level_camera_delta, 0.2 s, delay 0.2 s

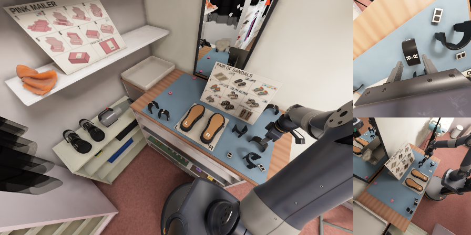R 495 602 294, 0 100 0, -76 0 -65, 53. Base. Camera 707, 0 81 59, 100 0 0

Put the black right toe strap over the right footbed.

R500532501500501500500
